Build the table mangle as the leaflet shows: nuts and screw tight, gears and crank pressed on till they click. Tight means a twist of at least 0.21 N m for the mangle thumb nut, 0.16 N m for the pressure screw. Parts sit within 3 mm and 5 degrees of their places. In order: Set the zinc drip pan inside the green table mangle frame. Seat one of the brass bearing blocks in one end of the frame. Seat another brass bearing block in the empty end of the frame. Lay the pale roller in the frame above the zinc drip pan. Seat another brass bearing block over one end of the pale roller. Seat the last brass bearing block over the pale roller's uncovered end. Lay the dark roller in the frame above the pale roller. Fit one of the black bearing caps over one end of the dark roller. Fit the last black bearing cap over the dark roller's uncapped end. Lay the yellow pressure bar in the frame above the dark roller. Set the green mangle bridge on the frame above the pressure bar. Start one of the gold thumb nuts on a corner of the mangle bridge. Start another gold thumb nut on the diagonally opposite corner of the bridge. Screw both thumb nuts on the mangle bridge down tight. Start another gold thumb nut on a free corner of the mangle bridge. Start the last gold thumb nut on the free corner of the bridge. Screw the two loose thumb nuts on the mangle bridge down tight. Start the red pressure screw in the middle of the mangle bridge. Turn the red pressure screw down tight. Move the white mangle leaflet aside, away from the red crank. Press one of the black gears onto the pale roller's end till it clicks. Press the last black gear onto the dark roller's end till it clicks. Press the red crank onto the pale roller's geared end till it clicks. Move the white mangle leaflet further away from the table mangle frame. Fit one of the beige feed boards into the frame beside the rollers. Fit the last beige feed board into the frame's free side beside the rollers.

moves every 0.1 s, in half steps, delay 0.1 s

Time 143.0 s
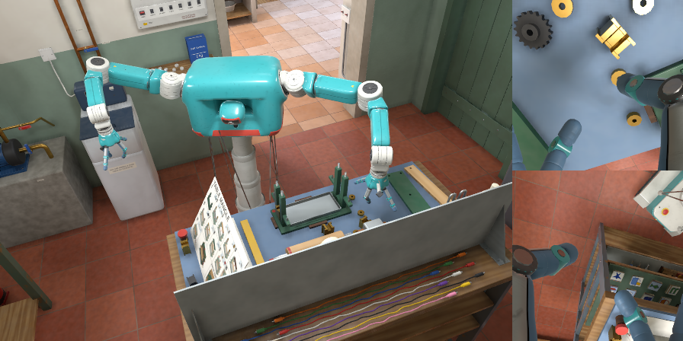C542 R330748571501600499598499479046t500471623i596500609m500530623r404500609e315684640 L592778512500600500418500442044t500529623i596500609m500471623r404500608e597707583

R501498497 L503498503
R501498497 L501498504
hold
hold
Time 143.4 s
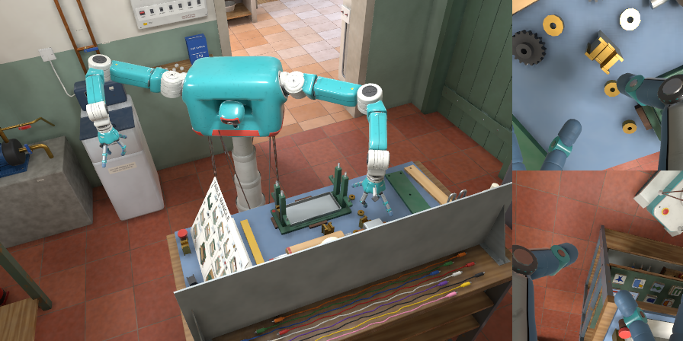C542 R329748574500600499597499476046t500471623i596500609m500530623r404500609e316684644 L589778509500600500417500445044t500529623i596500609m500471623r404500608e596707580

hold
hold
L501524497 B500500500
L505548496
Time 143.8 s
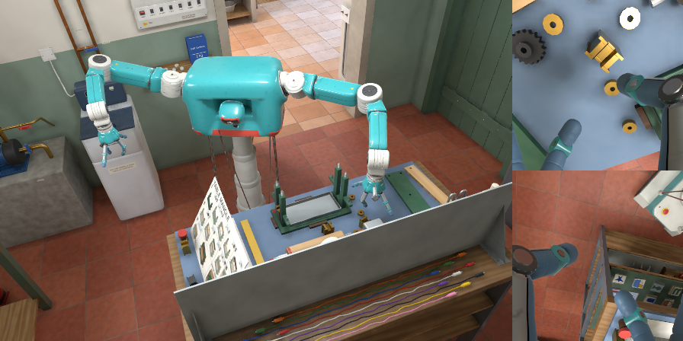C542 R329748574500600499597499476046t500471623i596500609m500530623r404500609e316684644 L589778509500600500417500445044t500529623i596500609m500471623r404500608e596707580

L503556497500500500500
R502498499 L507548495
L503530497
L503510501
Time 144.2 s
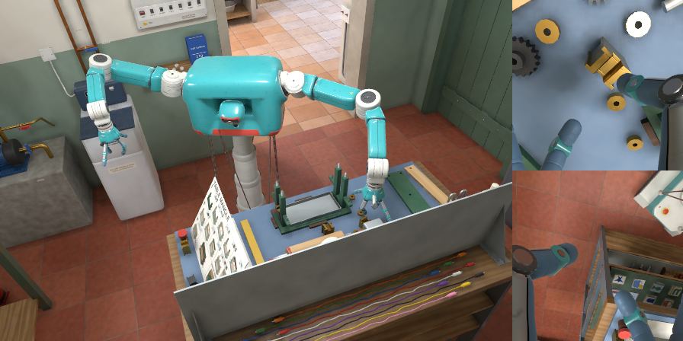C542 R329748575500600499597499476046t500471623i596500609m500530623r404500609e316684644 L590789508500600500417500445044t500529623i596500609m500471623r404500608e594713577

hold
R501496502 L501496504500498500500
hold
hold
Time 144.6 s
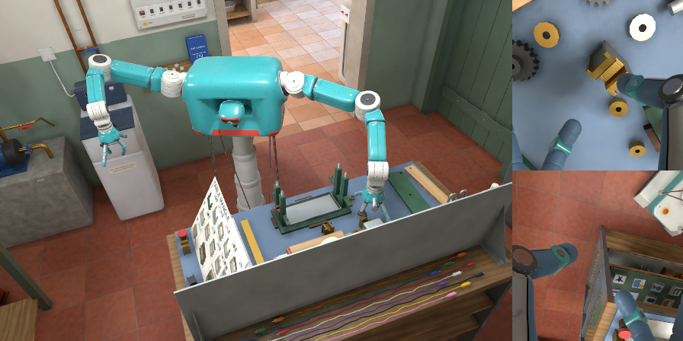C542 R329748574500600499597499476046t500471623i596500609m500530623r404500609e316684644 L590791508500600500417500444044t500529623i596500609m500471623r404500608e594714577

hold
hold
R499498504 L498498501
R499498504 L495504498
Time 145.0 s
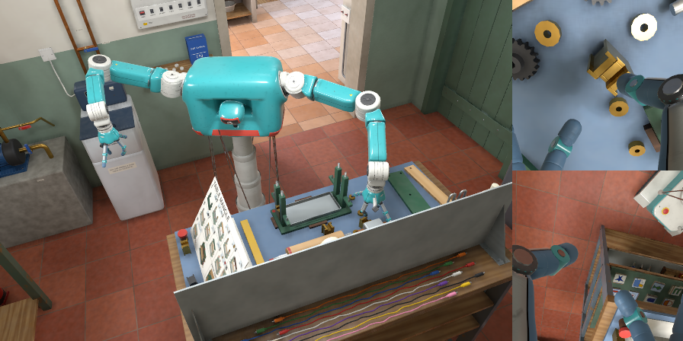C542 R329748573500600499597499476046t500471623i596500609m500530623r404500609e316684643 L590791508500600500417500444044t500529623i596500609m500471623r404500608e594714577

L492508496
R499498503 L493508498
L496508501
L498508501
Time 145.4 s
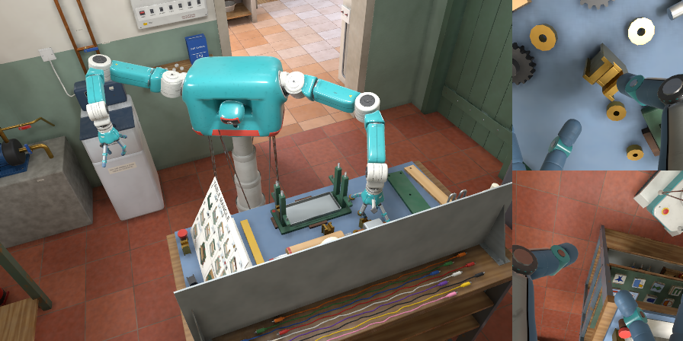C542 R329748574500600499597499476046t500471623i596500609m500530623r404500609e316684644 L589792507500600500417500444044t500529623i596500609m500471623r404500608e593715576

L498508501
L496510501
L496510501
L496508499
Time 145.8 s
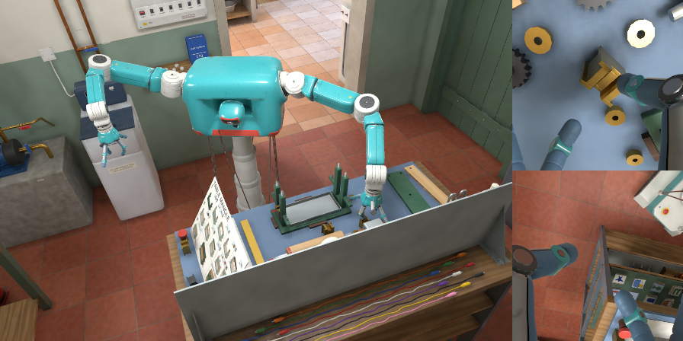C542 R329748574500600499597499476046t500471623i596500609m500530623r404500609e316684644 L588795507500600500417500444044t500529623i596500609m500471623r404500608e593716576

L496508499
L496508501
L496508501
L496510499
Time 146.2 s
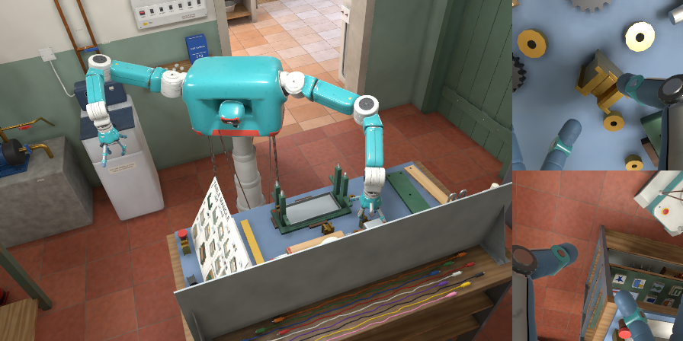C542 R329748574500600499597499476046t500471623i596500609m500530623r404500609e316684644 L588797507500600500417500444044t500529623i596500609m500471623r404500608e592717575

L496510499
L495508498
L493508498
L494508500
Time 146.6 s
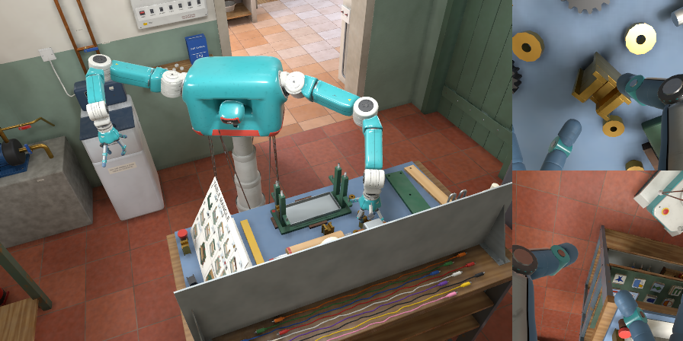C542 R329748574500600499597499476046t500471623i596500609m500530623r404500609e316684644 L587799507500600500417500444044t500529623i596500609m500471623r404500608e591719575

L496510499
L497508499
L497508499
L498508501
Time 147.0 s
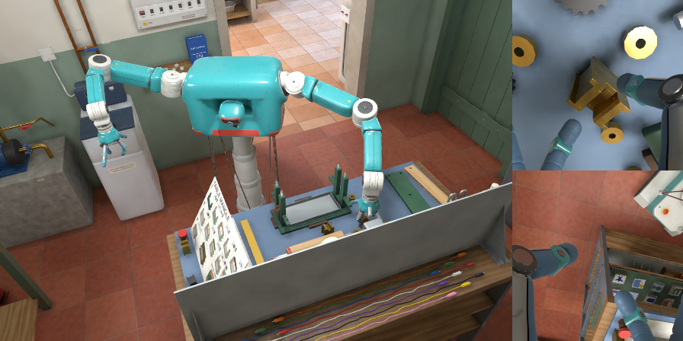C542 R329748574500600499597499476046t500471623i596500609m500530623r404500609e316684644 L587802507500600500417500444044t500529623i596500609m500471623r404500609e591720574

L498510501
L498510501
L500510500
L500508500r499500499
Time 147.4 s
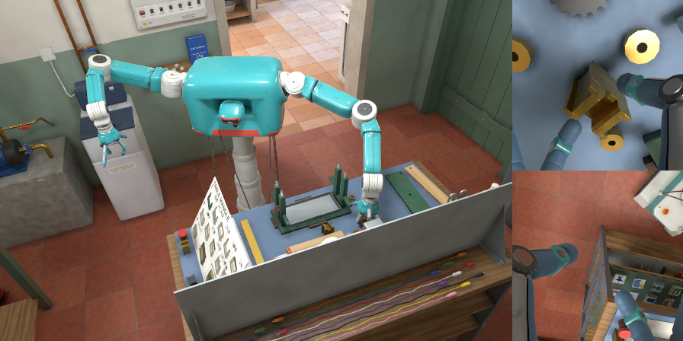C542 R329748574500600499597499476046t500471623i596500609m500530623r404500609e316684644 L586804507500600500417500444044t500529623i596500609m500471623r404500609e590722574

L501508502
L503510501
L503510501
L500508500r500500501
